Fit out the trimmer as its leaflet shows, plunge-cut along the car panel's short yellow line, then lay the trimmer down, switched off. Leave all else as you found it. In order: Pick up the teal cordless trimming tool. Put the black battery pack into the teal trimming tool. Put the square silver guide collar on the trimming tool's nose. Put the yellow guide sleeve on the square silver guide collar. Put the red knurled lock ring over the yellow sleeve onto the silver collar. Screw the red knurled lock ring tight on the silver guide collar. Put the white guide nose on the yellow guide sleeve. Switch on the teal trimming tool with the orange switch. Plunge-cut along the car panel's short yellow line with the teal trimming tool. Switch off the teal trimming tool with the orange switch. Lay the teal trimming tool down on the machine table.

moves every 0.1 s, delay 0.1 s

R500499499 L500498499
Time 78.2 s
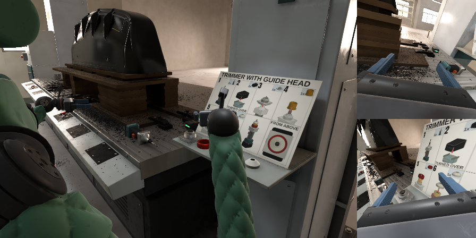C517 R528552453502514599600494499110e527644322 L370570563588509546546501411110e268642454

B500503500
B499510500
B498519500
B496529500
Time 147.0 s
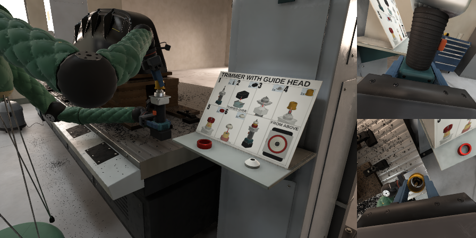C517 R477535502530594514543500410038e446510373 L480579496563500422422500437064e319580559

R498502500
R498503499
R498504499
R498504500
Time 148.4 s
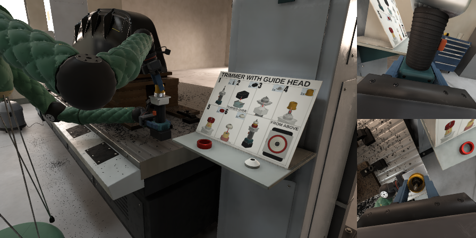C517 R477539502530595514543500410038e446511372 L480580496563500422422500437064e319581559

R499498500500500500520
hold
hold
hold
R497497500
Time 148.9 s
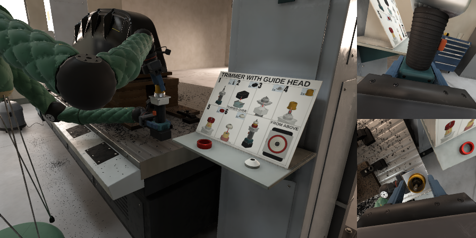C517 R477539502529595514543500410058e446511372 L480580496563500422422500437064e319581559

R494493498
R489488496
R482482493
R477477489500499501521
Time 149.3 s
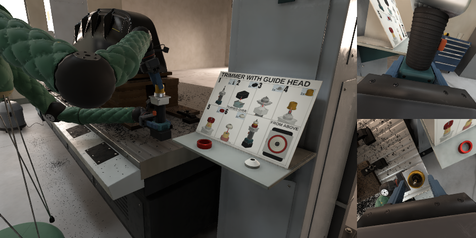C517 R474536501530595514543500410058e446510371 L480580496563500422422500437064e319581559

R486479483499496501500
R499486478498492502500
R517498474496488504500
R531506471495485505500
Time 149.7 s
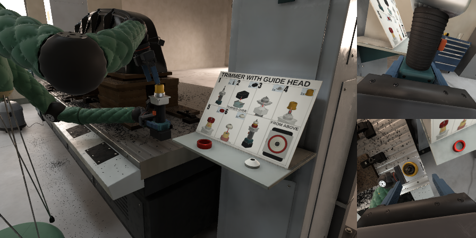C517 R471529493526595514550499414079e444501364 L480579496563500422422500437064e319581559

R537512470495484505500
R537513470495483504500
R537515470495483504500
R536517471495484504500 L498495500
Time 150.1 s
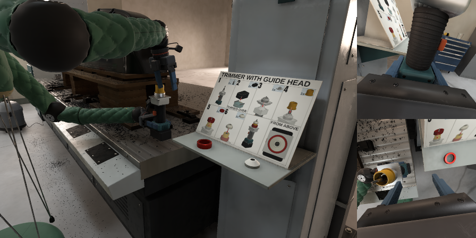C517 R488536480516598512570497429079e440489355 L480580496563500422422500437064e319581559

R535521471495485503500
R534524472496485503500
R533528473496485503500
R531531474496486503500
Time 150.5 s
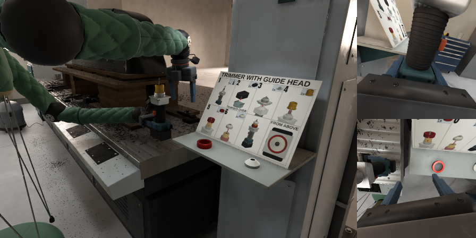C517 R504546468508599508585497447079e439486352 L480579496563500422422500437064e319581559

R529532476496487503500
R528531477496487503500
R524527480496489502500
R520523483497491501500
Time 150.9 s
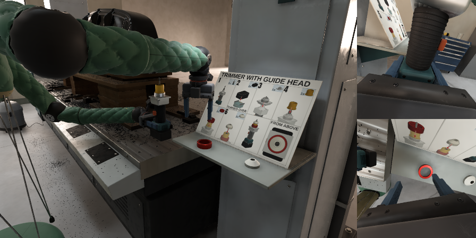C517 R519562457501600502594500467079e440494356 L480580496563500422422500437064e319581559

R514515488498494501500
R508508492498496500500
R503503496
hold
